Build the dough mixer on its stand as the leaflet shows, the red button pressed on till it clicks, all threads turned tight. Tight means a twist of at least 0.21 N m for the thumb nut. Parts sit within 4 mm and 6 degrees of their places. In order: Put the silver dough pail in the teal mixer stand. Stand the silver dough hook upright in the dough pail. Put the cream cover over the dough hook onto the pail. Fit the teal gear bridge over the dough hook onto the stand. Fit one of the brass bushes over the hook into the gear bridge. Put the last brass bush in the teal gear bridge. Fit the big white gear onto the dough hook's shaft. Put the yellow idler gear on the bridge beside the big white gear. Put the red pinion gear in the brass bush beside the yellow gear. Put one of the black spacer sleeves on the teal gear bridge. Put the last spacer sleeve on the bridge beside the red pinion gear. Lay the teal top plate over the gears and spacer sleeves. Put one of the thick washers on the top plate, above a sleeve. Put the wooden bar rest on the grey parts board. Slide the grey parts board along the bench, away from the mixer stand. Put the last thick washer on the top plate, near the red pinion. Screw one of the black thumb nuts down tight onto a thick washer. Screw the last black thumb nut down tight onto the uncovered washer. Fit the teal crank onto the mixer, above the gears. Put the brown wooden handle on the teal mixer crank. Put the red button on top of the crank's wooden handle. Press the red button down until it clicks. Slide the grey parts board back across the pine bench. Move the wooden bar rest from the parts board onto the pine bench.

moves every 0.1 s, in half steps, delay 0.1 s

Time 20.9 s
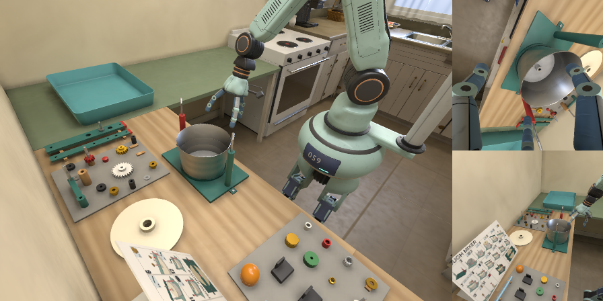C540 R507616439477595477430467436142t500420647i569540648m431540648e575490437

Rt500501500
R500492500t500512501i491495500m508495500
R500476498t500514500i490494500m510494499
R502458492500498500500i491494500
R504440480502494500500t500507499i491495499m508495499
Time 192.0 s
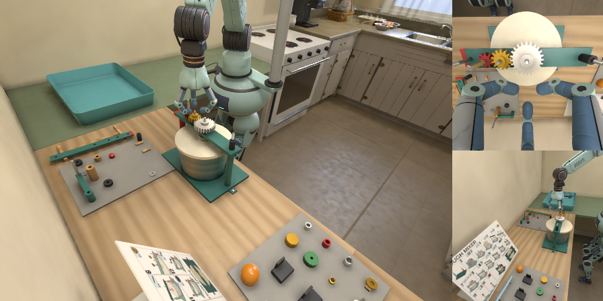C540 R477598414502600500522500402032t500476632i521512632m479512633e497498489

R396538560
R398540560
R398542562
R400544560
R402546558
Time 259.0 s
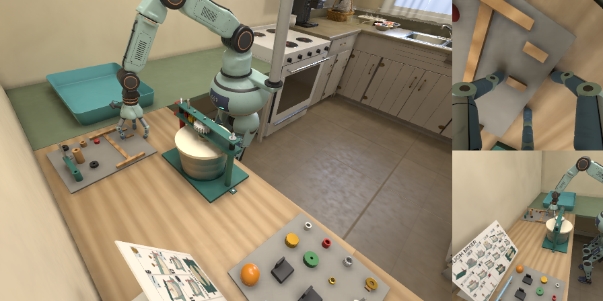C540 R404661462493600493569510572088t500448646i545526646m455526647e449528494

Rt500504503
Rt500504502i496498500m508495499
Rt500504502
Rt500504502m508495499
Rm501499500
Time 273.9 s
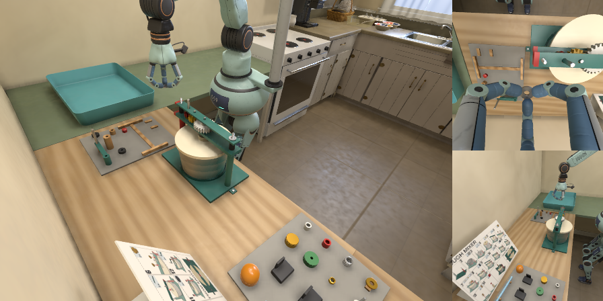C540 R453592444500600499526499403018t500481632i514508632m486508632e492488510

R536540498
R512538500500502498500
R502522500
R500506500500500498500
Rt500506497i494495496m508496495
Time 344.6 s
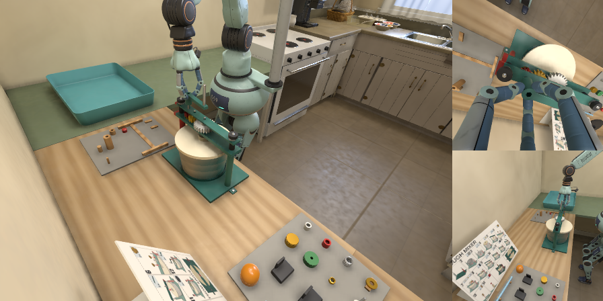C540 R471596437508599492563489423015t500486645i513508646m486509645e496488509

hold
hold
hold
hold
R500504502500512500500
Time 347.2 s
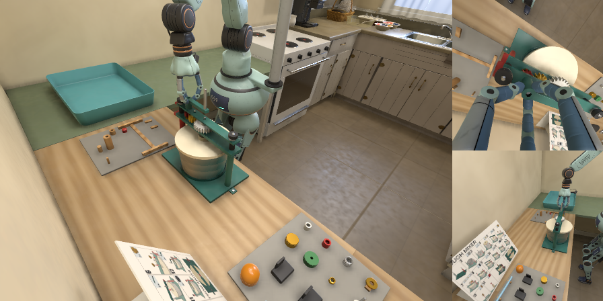C540 R471600437509599493567489426015t500486645i513508646m486509645e494489507

R500496502t500499500i501501500m499501500
R500494502t500497500i503502500m497502500
R500482500t500493500i506503499m495503499
R496466500t500489500i509505499m492505499
R480454500502504500500t500491501i508504500m492504500
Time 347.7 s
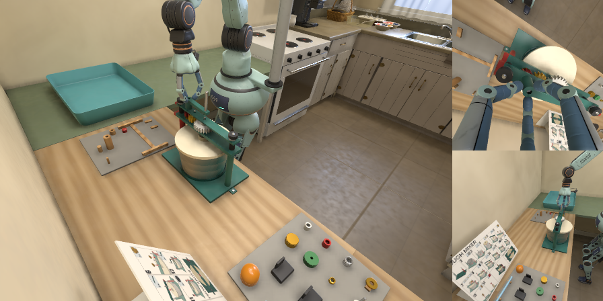C540 R471596437509599493566489426029t500479646i519511646m480512645e495488509

R456452500502510502500t500494501i505502500m496502501
R422478498504516502500
R390510498504520502500
R378534498504520502500
R378542498504520504500
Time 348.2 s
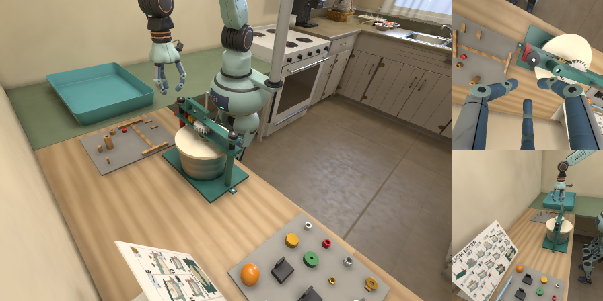C540 R451592437507600494556491418039t500473647i524514646m476514646e490490507

R382546498504518504500
R384550498504516504500
R384556498502516504500
R386558498502518504500
R386560500502518504500
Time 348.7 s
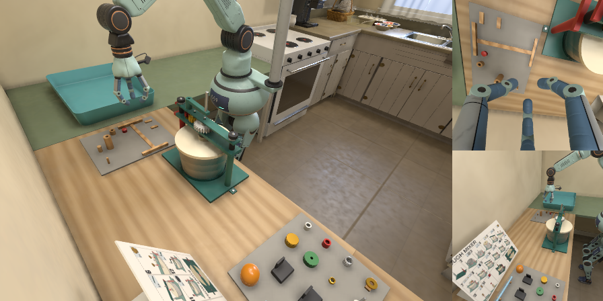C540 R419605437504600497542496409039t500473647i524514646m476514646e472504497

R390564498502518506500
R396572498502518506500
R406578498502518506500
R428584498502516504500
R456582498500510504500
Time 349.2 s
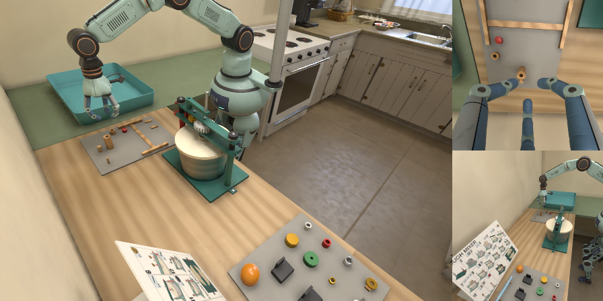C540 R391624437501600500526499403039t500473647i524514646m476514646e453527490

R480566498500504504500
R494544498
R500522498
R500508500
hold
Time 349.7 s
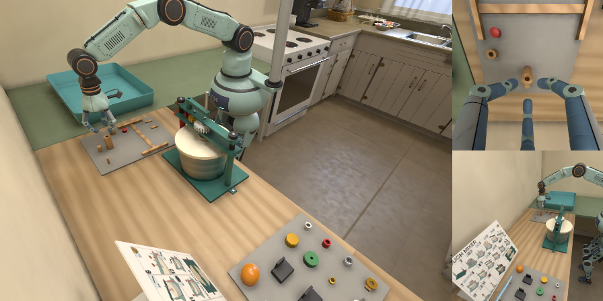C540 R387637436500600500523500403039t500473647i524514646m476514646e448539487

hold
hold
R500512500
R500528500500502498500
R500542500
R500548502
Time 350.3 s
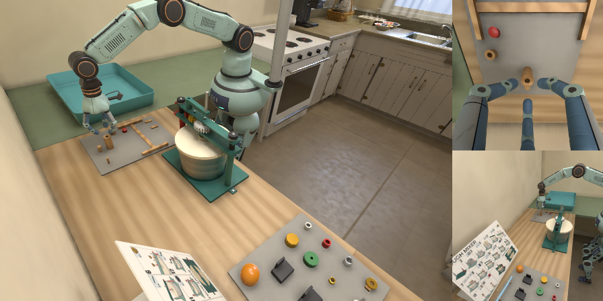C540 R387640437500600500523500403039t500473647i524514646m476514646e447541487

R500538502
R502528500
R500518500
R500512500
hold
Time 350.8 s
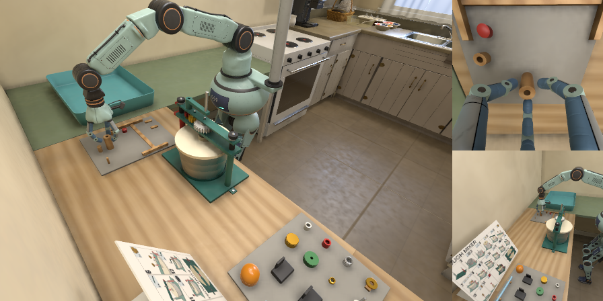C540 R387649437501600500522500402039t500473647i524514646m476514646e446547486

hold
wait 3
Rt500505500i497498500m504498500
hold
Rt500505500i497498500m504498500
Rt500505500i496498500m504498500
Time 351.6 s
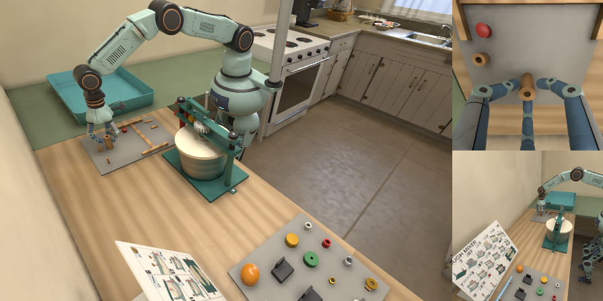C540 R387650437500600500522500402034t500476647i522512646m478513646e446547485

Rt500505500m504498500
Rt500505500i496498500m504497500
Rt500505500i496498500m504497500
Rt500501500i499500500m501499500
Rt500506497i494496497m507496496
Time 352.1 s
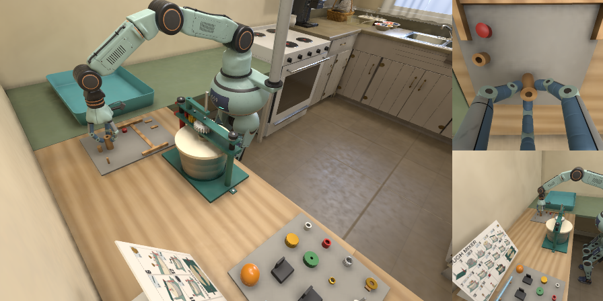C540 R387650437500600500522500402024t500482647i519511647m482511647e446547485

Rt500510494i488493493m513492492
Rt500513493i484491491m517490490
Rm516491492
R500496500m515491492
R500488500
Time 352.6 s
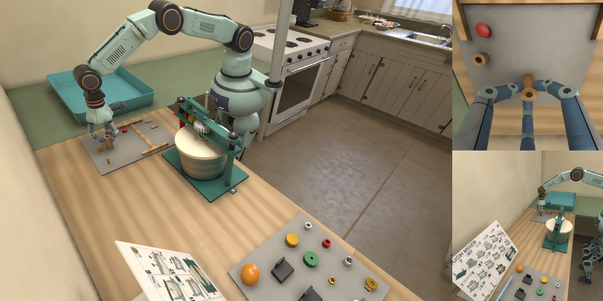C540 R387650437501600500522500402021t500484646i518510646m483510646e446547486

R500474500
R502456500
R510436498
R522418494
R540408492
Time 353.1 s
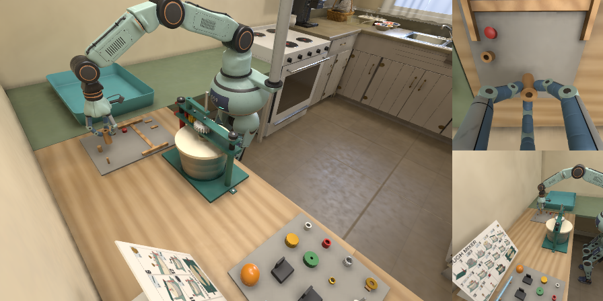C540 R388640437500600500522500402021t500484646i517510646m483510646e448540487

R558400488502500500500
R574400484
R582404482502500500500
R584406482
R586410482502500500500
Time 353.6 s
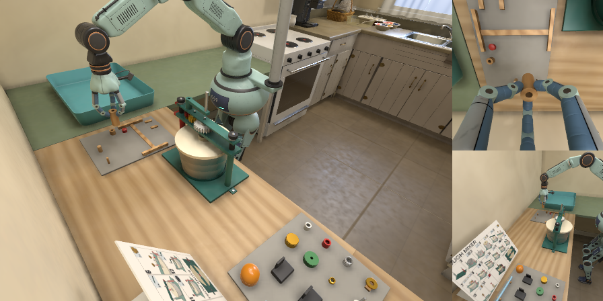C540 R407611433499600501522501402021t500484646i517510646m483510646e464514490

R590412480
R592416480
R592418480502500500500t500511495m516492492
R592416480
R594416478
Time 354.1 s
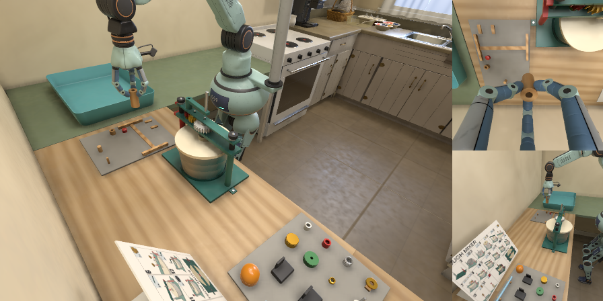C540 R429590428498600501522502402021t500484646i517510646m483510646e478502494

R594418478
R596420480
R596422480502500500500
R598424478
R598426478
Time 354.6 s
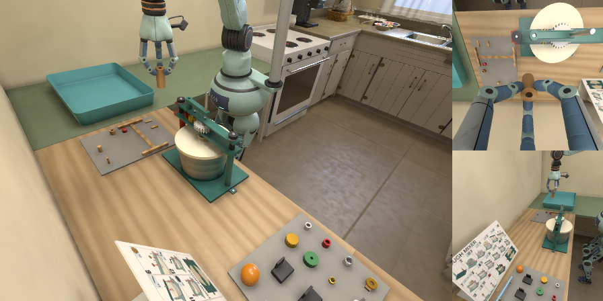C540 R455567423497600502522503402021t500484646i518510646m483510646e492493499

R602432478
R608438476502500500500
R594474480
R566528486
R536554492
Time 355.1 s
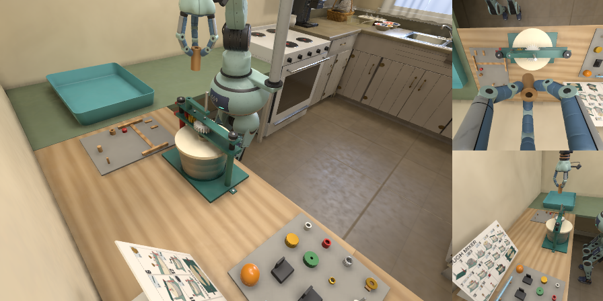C540 R483552417496600503522504402021t500484646i518510646m483510646e502491499

R514550496t500507497i490495496m511495495
R502532498
R500514500
Ri489495495
hold
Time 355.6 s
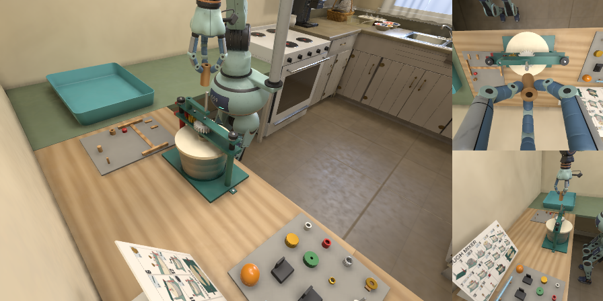C540 R488562415497600504522504403022t500483646i518510646m484510646e503491498

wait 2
R500502500
R500506502
R500510504500500498500
R500510504
R502510504500498498500
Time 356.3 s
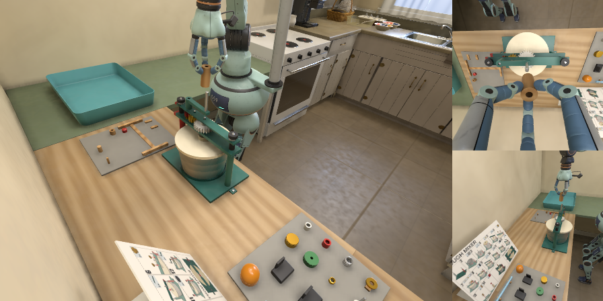C540 R488563416498600503522504402022t500483646i518510646m484510646e503491499

R502510506
R502510506500500498500
R502510504
R500510504502500498500
R500510504
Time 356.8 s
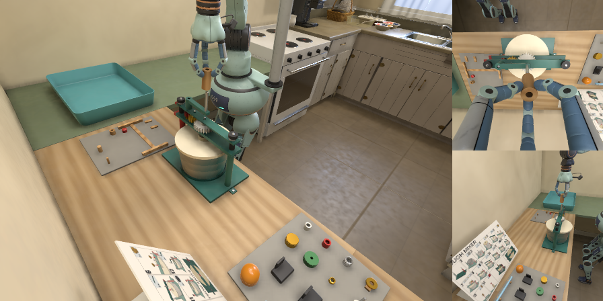C540 R488566417499600504522504403022t500483646i518510646m484510646e502491499

R502510504500500498500
R502508504
R500508502500500498500i488495494m510494495
R500508500
R500508500
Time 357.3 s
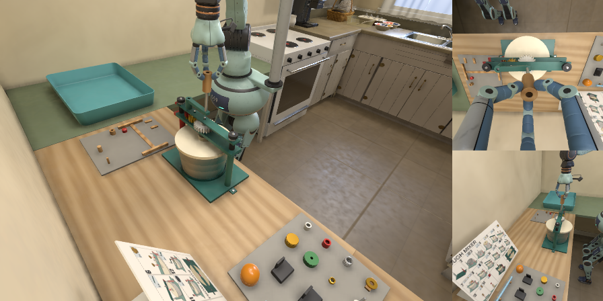C540 R488568418501600504523504403022t500483646i518510646m484510646e502491500

R500508502
R500508502
R500510500
R500512500
R500510500
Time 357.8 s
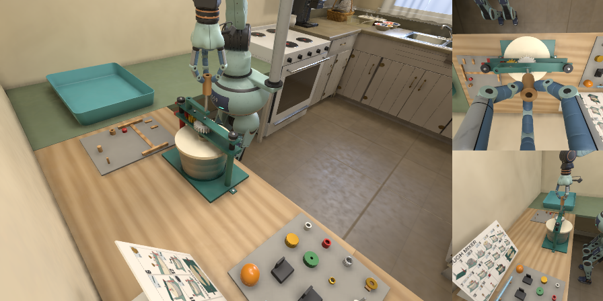C540 R488571418501600504523504403022t500483646i517510646m483510646e502491499

hold
hold
hold
R500512500
R498528502
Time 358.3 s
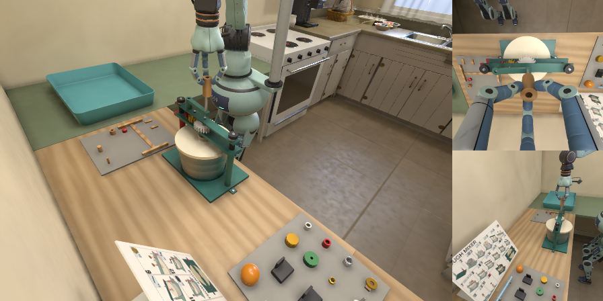C540 R488572418501600504523504403022t500483646i517510646m483510646e502491499

R498542502
R498548502
R498544502498500500500i489495495m512495495
R500534502
R500524502
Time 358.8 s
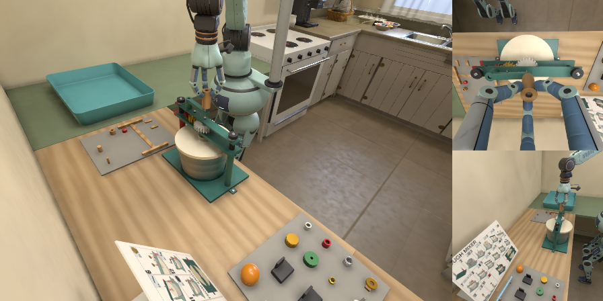C540 R488584419501600503523503403022t500483646i517510646m483510646e501492497

R500516500
hold
R500502500
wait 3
R500498500t500504499i494497498m506497498
Rt500501500i499500500m501500500
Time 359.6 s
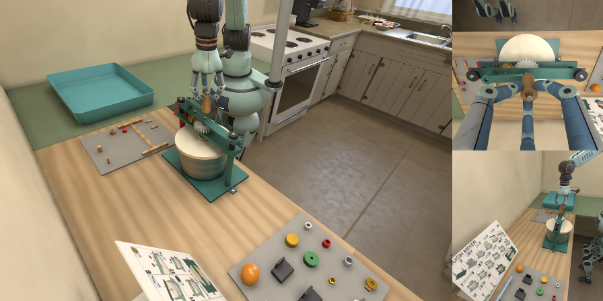C540 R488587419501600503523503403022t500483646i517510646m483510646e501493496

R500498500t500498500i502501500m498501500
R500494500t500496500i503502500m497502500
R500482500t500491500i506503500m494503500
R498466502i506503500
R490448504500504500500i502501500m497501500
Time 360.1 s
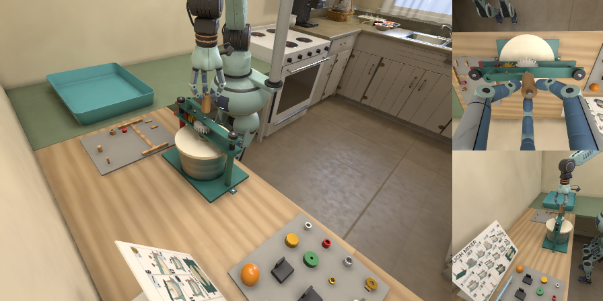C540 R488584419501600503523503403033t500477647i522513646m479513647e501492497

R476440512500508500500
R442462528500518500500
R408494546500526500500
R394524552500526502500
R396542550500524502500
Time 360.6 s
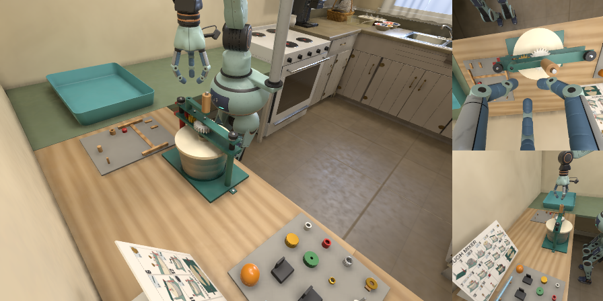C540 R473575426502600502508502400037t500473647i523513646m477513647e498490503

R400550548500522502500
R402554548500520502500
R402558550500520502500
R402560550500520502500
R404560548500518502500
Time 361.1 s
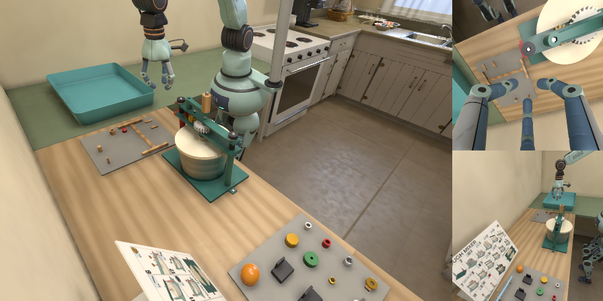C540 R445590440502600502487502401037t500473647i523513646m477513647e488491505

R406560546500518502500
R406564546500518502500
R406566546500520502500
R408568546498520502500
R408570546498520502500
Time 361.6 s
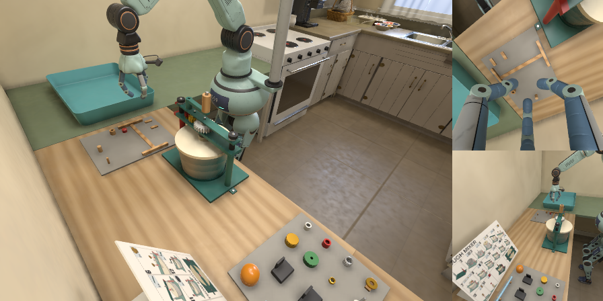C540 R420607453502600501469502405037t500473647i523513646m477513647e474499503

R410574544500520502500
R416576542500520504500
R424584538500520504500
R434594532500520502500
R456594522500516502500
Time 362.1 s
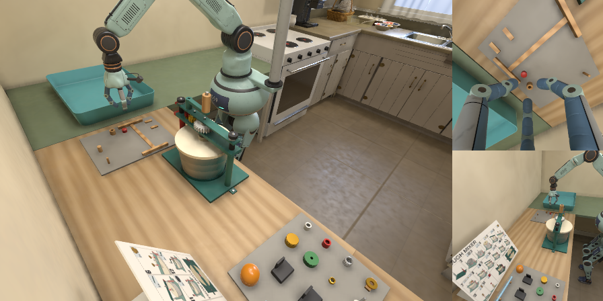C540 R395632465501600500450501413037t500473647i523513646m477513647e452517502

R478586510500508502500
R492566504
R500544500
R502522500
hold
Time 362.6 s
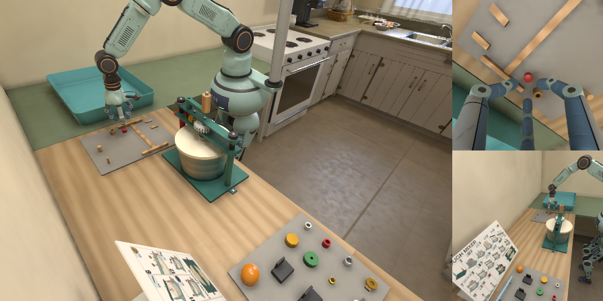C540 R392647467501600501447501415037t500473647i523513646m477513647e446526500

hold
hold
hold
R498512498498502500500t500502500i499499500m502499500
R498526498t500506498i494496498m508496497
R498540498t500502499i498499499m503499499
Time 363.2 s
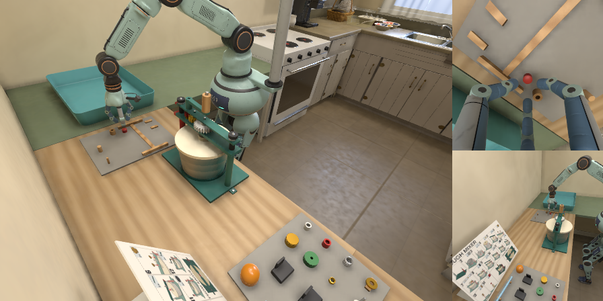C540 R392649467500600500446500416036t500474647i522513646m477513647e446527499

R498544498t500506498i493496497m508495497
R500538500t500500501i500500501m500500501
R500528500t500505499i494497498m506496498
R500518500t500497501i504502502m497502502
R500510500t500498501i503502502m496502502
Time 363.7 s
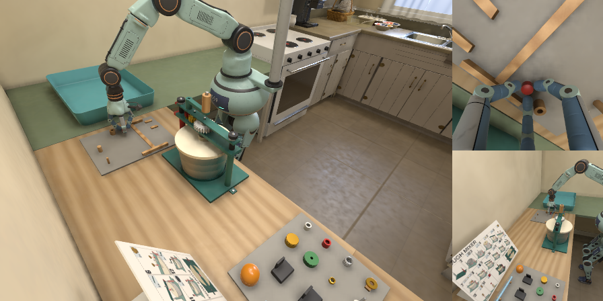C540 R391659467501600500446500416022t500480645i516509644m485509644e443534497

R500504500
hold
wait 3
Rt500505500i495497500m505497500
hold
Rt500505500
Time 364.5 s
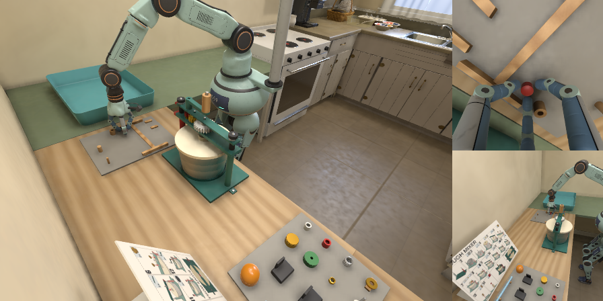C540 R391660467500600500446500416027t500479647i519511647m481511647e443535497

Rt500505500i495497500m505497500
Rt500505500i495497500m505497500
Rt500501500i499499500m501499500
Rt500505497i493496496m507496496
Rt500510495i487492492m513492492
Rt500513493i483490489m517490489
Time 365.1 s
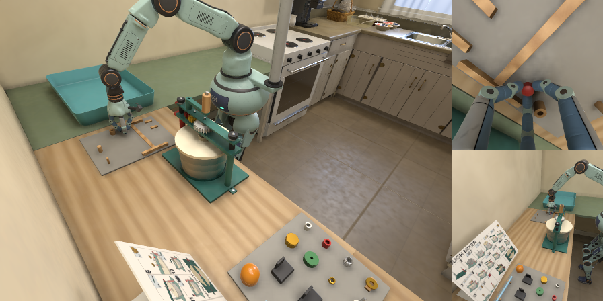C540 R391660467500600500446500416018t500483647i515509647m486508647e443535497

hold
R500496500i484491491m516492491
R500488500
R500472500
R502456498
